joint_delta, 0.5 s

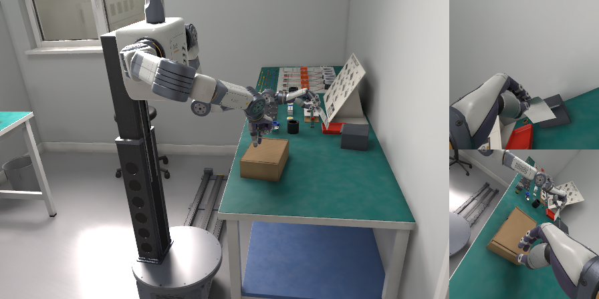R joints 96 51 -120 113 108 -33 -40, 440 -126 170, 0 0 -100, 9 100 0, 10, tips 15 34 125, 23 59 125, 7 59 125, -10 40 66, -21 39 60. L joints 2 12 2 98 21 -11 0, 638 279 162, 79 -11 -60, -61 -11 -78, 0, tips 14 -41 123, 23 -51 125, 6 -54 124, -10 -43 56, -22 -42 51. Torso joints 787. Base. Camera 665 -1367 764, -24 86 -44, 97 24 -6

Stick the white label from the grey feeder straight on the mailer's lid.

R500500500500499500501499t500500500i501500501m500499500r499500500l500500500 L493506498512504496503500t502492497i498506497m500504498r500501500l500500500 B500500500
